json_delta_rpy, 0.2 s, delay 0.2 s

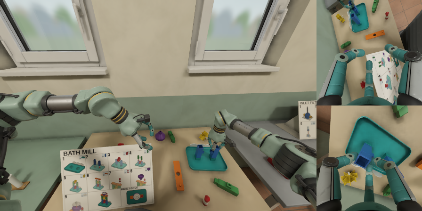R 627 -236 118, 1 -5 -100, -17 98 -6, 18, tips 0 -38 146, 5 3 145, -6 3 146. L 425 129 339, 24 -51 -82, -91 -42 0, 45, tips 0 49 146, 18 -10 147, -18 -11 146. Base. Head 12 30. Camera 115 19 689, 85 17 -50, 20 -98 0

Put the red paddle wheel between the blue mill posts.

{"right": {"position": {"x": 0.8, "y": -0.4, "z": -0.7}, "grip": 0.29, "thumb": {"thumb_x": 0.0, "thumb_y": 6.2, "thumb_z": 0.1}, "index": {"index_x": 4.3, "index_y": 2.9, "index_z": 1.3}, "middle": {"middle_x": -3.6, "middle_y": 1.3, "middle_z": 0.3}}}
